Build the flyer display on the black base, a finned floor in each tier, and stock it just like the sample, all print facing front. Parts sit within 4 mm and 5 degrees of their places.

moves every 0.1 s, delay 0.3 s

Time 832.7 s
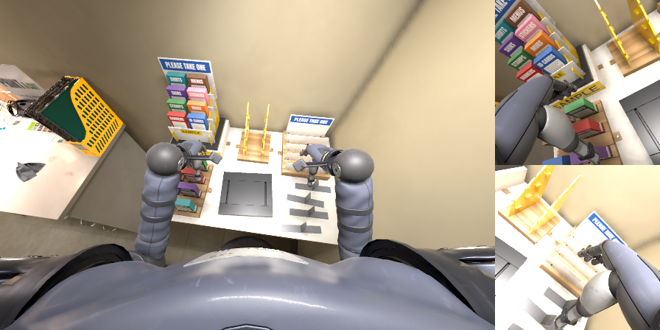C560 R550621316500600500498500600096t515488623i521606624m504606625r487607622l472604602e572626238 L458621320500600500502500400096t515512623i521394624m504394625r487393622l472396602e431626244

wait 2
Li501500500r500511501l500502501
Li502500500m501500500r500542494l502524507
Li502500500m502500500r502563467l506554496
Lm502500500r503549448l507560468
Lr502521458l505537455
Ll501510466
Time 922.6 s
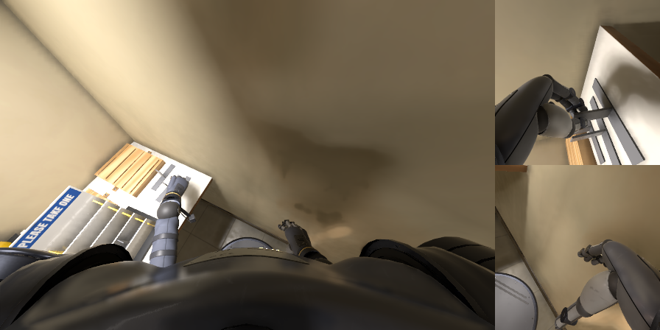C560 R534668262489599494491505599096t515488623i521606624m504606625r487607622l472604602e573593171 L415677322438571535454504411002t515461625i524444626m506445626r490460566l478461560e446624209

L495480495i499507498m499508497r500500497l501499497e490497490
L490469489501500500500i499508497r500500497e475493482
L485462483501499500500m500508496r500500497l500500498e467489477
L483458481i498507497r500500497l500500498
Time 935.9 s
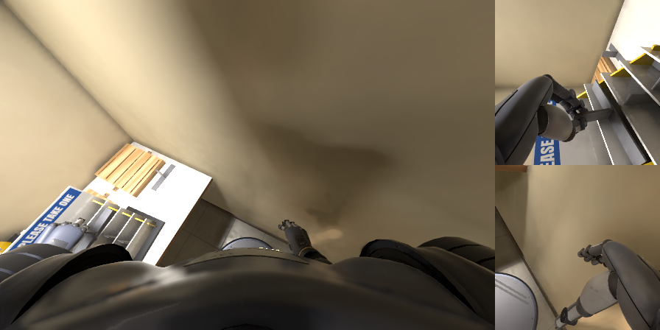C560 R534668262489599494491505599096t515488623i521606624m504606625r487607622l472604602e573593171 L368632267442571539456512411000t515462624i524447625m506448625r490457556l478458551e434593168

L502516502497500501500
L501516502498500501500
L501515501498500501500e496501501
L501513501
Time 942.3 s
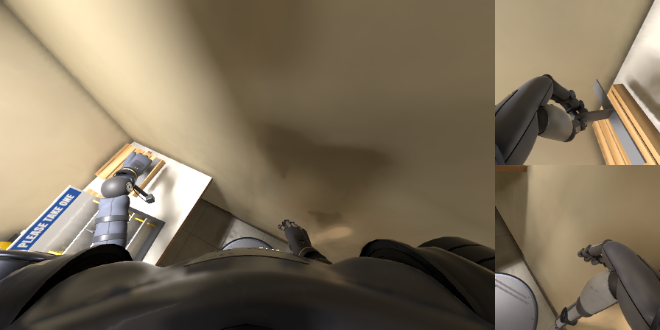C560 R534668262489599494491505599096t515488623i521606624m504606625r487607622l472604602e573593171 L385646333439570536453505412000t515462624i523448625m506448625r490460559l479460553e414621218

L490450486
L490450485
L490450485500499499500t501487496i498506498r499499499l500499499e478487503
L490450486e479487506
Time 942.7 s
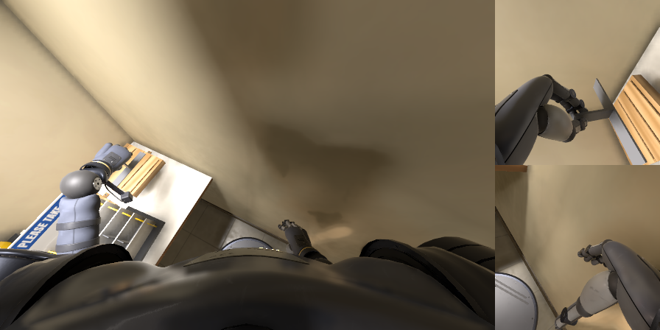C560 R534668262489599494491505599096t515488623i521606624m504606625r487607622l472604602e573593171 L380624326439570536454506411000t515462624i524448625m506448625r490459557l478459552e405616215

L489451485501499500500e479486506
L484461477e486488495
L479474468501499500500
L476486459501498499500
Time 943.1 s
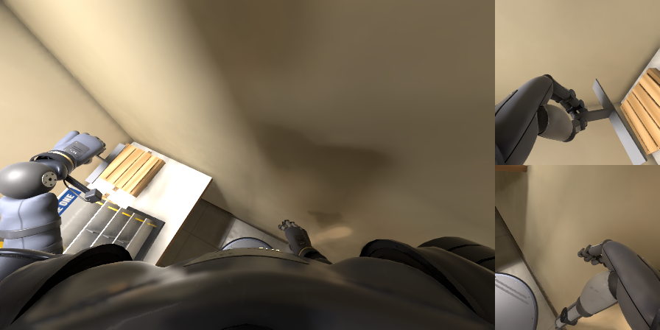C560 R534668262489599494491505599096t515488623i521606624m504606625r487607622l472604602e573593171 L376602320439571536455507411000t515462624i523447625m506448625r490458556l478458551e395610215

L476494454501498499500
L478497451501498500500
L482499450501498500500
L488503450501498499500e535506472
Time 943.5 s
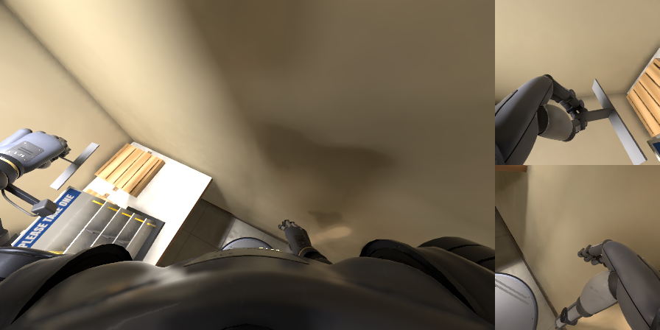C560 R534668262489599494491505599096t515488623i521606624m504606625r487607622l472604602e573593171 L368590307439570537456509410000t515462624i523447625m506448625r490458556l478458551e394606209

L494509450502498499500
L502517455
L508526464500498500500
L507536478
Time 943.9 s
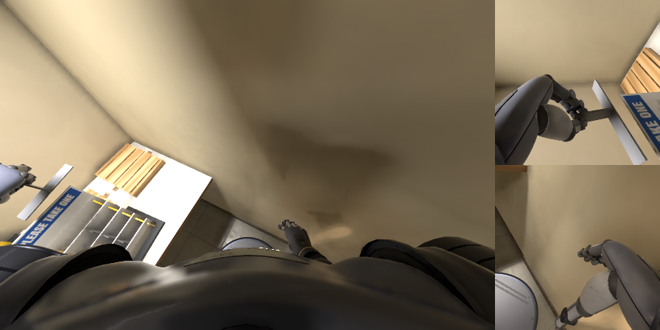C560 R534668262489599494491505599096t515488623i521606624m504606625r487607622l472604602e573593171 L360590285439570537459511410000t515462624i523447625m506448625r490458556l478458551e406608195

L503542491
L501537498e529509505
L500527499e520507506
L500514499e510503503
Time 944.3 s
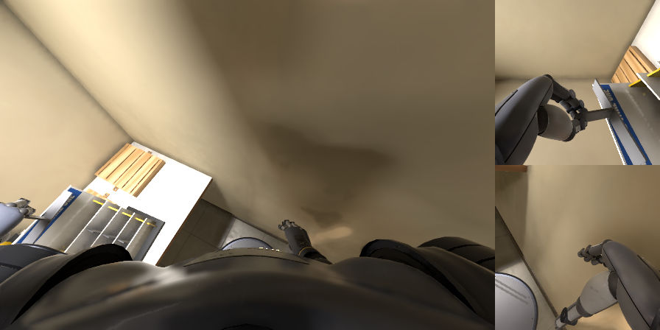C560 R534668262489599494491505599096t515488623i521606624m504606625r487607622l472604602e572593172 L362600270438570536461513409000t515462624i523447625m506448625r490458556l478458551e428611187

Le503501500
hold
hold
hold
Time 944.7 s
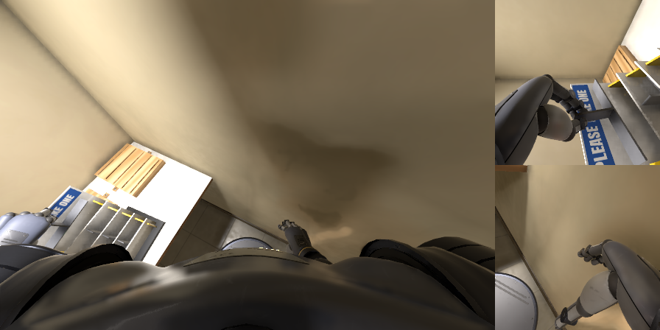C560 R534668262489599494491505599096t515488623i521606624m504606625r487607622l472604602e573593171 L362612269438570536461512409000t515462624i523447625m506448625r490458556l478458551e437614189

hold
L498505502500503499500
L496511503500505499500
L496513503
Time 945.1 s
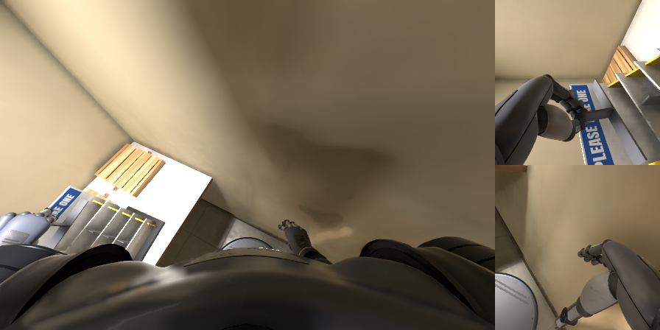C560 R534668262489599494491505599096t515488623i521606624m504606625r487607622l472604602e573593171 L362612269438570536461512409000t515462624i523447625m506448625r490458556l478458551e437614189

L497512502500501500500
L498510501
L499509500
L499509499
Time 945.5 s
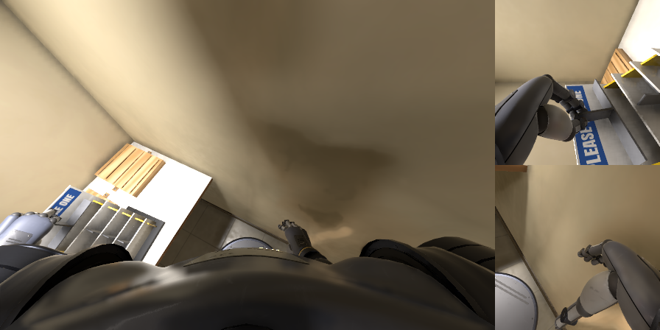C560 R534668262489599494491505599096t515488623i521606624m504606625r487607622l472604602e573593171 L361616270440570539457513411000t515462624i523447625m506448625r490458556l478458551e436614189

L499508499
L500508500499500500500
L500510502498501501500
L501511502497500501500
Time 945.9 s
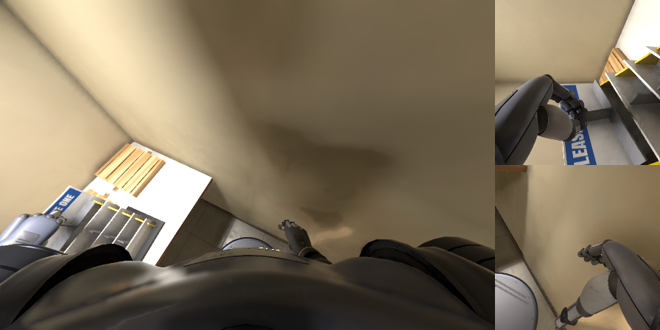C560 R534668262489599494491505599096t515488623i521606624m504606625r487607622l472604602e573593171 L360620270441570539457513411000t515462624i523447625m506448625r490458556l478458551e437614190

L501512502497500501500
L502514503496500502500
L502517502496500502500
L501517501e506504505
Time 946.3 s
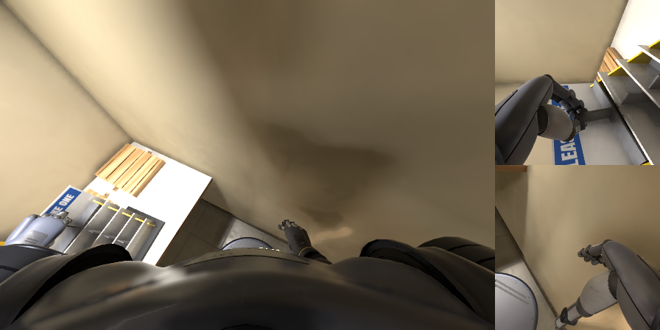C560 R534668262489599494491505599096t515488623i521606624m504606625r487607622l472604602e573593171 L360625270440571537456510411000t515462624i523447625m506448625r490458556l478458551e438615190

L501516501498500500500
L501513501499500500500
L500510500e501497496
L500506500e499496494
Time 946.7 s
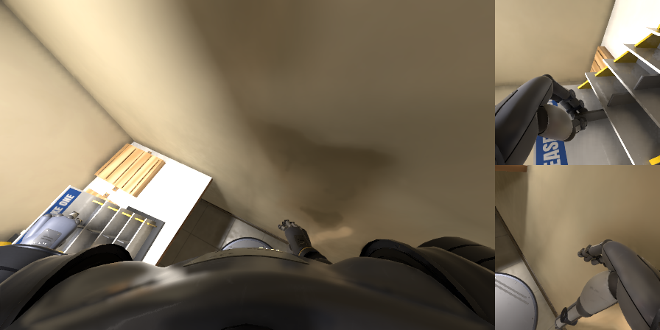C560 R534668262489599494491505599096t515488623i521606624m504606625r487607622l472604602e573593171 L361631271439571534456505410000t515462624i523447625m506448625r490458556l478458551e440615192

hold
hold
hold
L500501500t500490497i500504499m500504498r500499500
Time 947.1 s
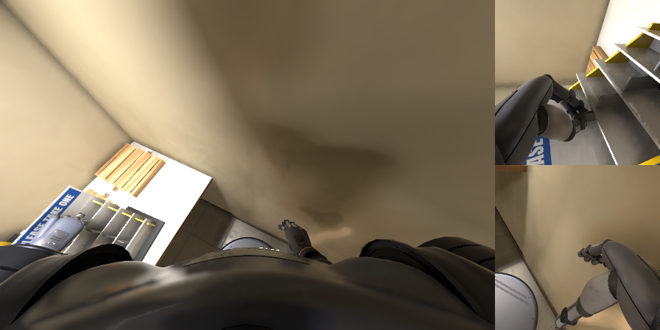C560 R534668262489599494491505599096t515488623i521606624m504606625r487607622l472604602e573593171 L361636271438571533456504410000t515462624i523447625m506448625r490458556l478458551e441615191

Lt500497499i500501499m500502499
Lt500501500i500499500m500499500r500501500
L500499500t500502500i500498500m500498500r500501500
L503492498t500503500i500497500m500497500
L506485497t500504500i499496500m500496500
L507483496t500504500i500494500m500493500r500500503l500502504
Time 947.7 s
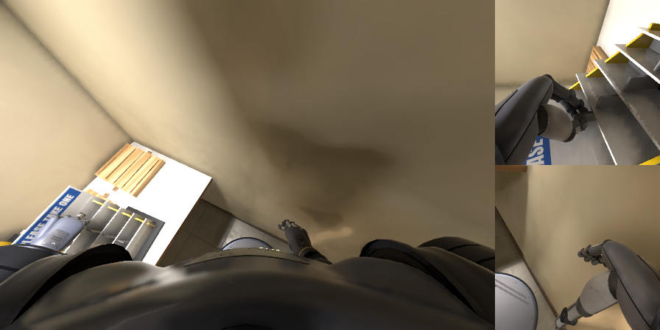C560 R534668262489599494491505599096t515488623i521606624m504606625r487607622l472604602e573593171 L361636271439572533456504410002t515463624i524446625m506447625r490458556l478458551e440615191

L506484496t500502500r500501503l500501503
L504490498r500501507l501502505
Ll501501503
hold
